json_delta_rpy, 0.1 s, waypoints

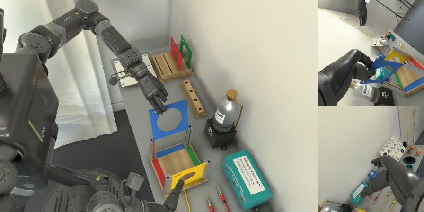R 499 -284 471, 67 57 -48, 66 -75 1, 96, tips 15 -12 123, 21 106 124, 4 106 125, -13 107 122, -28 104 102. L 434 119 285, 52 -32 -79, -20 86 -48, 0, tips 15 -38 124, 24 -53 126, 6 -52 125, -10 -43 56, -21 -40 53. Base. Camera 399 -489 1130, 2 59 -80, 100 -4 0

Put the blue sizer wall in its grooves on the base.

{"right": {"position": {"x": 0.1, "y": 0.6, "z": 0.2}}, "left": {"position": {"x": 1.4, "y": -0.7, "z": 0.2}, "rotation": {"roll": 1.1, "pitch": 0.0, "yaw": 0.0}, "grip": 0.01, "thumb": {"thumb_x": 1.6, "thumb_y": -13.6, "thumb_z": -4.7}, "index": {"index_x": -1.4, "index_y": 6.9, "index_z": -2.6}, "middle": {"middle_x": 0.1, "middle_y": 7.3, "middle_z": -3.8}, "ring": {"ring_x": 0.5, "ring_y": 1.1, "ring_z": -0.3}, "little": {"little_x": 0.6, "little_y": 0.1, "little_z": 0.4}}}
